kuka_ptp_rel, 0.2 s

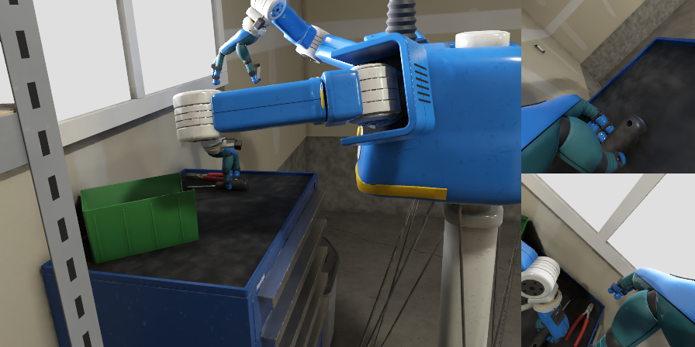R joints 85 61 -43 121 -103 104 -107, 498 -112 319, 0 0 -100, 100 0 0, 96, tips 15 -12 123, 21 106 124, 4 106 125. L joints 81 35 -85 90 102 -41 -24, 527 -85 23, 0 0 -100, -6 100 0, 25, tips 15 -27 124, 22 -67 125, 4 -66 125. Torso joints 688. Camera -3 1090 461, 33 -89 -31, -94 -33 -7

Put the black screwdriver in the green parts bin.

R: PTP_REL {A1 0.02, A2 0.02, A3 0.03, A4 0.08, A5 0.04, A6 0.04, A7 0.07}
L: PTP_REL {A1 1.91, A2 1.60, A3 1.71, A4 1.70, A5 1.09, A6 -2.18, A7 1.17}
L: GRIP(10.2)
